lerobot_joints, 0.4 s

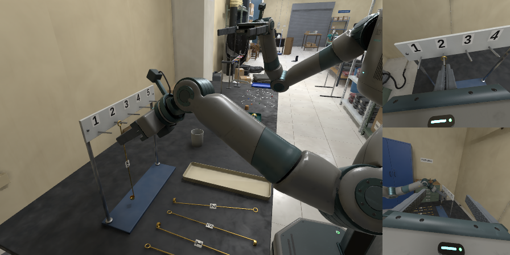R joints 41 30 -8 126 -100 65 -4, 601 -102 501, 47 88 -7, 88 -48 -1, 128. L joints 44 38 -24 90 -143 63 15, 845 385 250, 81 -9 -57, -11 -99 1, 2. Torso joints 829. Camera 530 814 528, 24 -86 -44, -97 -26 -1
{"right_j1.pos": 41.3, "right_j2.pos": 30.0, "right_j3.pos": -8.0, "right_j4.pos": 126.0, "right_j5.pos": -100.1, "right_j6.pos": 64.7, "right_j7.pos": -4.5, "right_grip.pos": 100, "left_j1.pos": 44.2, "left_j2.pos": 38.4, "left_j3.pos": -24.2, "left_j4.pos": 89.6, "left_j5.pos": -142.6, "left_j6.pos": 62.9, "left_j7.pos": 15.1, "left_grip.pos": 1, "t1.pos": 828.8}

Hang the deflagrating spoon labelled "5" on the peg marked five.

{"right_j1.pos": 41.3, "right_j2.pos": 30.0, "right_j3.pos": -8.0, "right_j4.pos": 126.1, "right_j5.pos": -100.1, "right_j6.pos": 64.7, "right_j7.pos": -4.4, "right_grip.pos": 100, "left_j1.pos": 41.4, "left_j2.pos": 40.5, "left_j3.pos": -23.0, "left_j4.pos": 95.1, "left_j5.pos": -143.0, "left_j6.pos": 64.0, "left_j7.pos": 17.4, "left_grip.pos": 0, "t1.pos": 828.8}
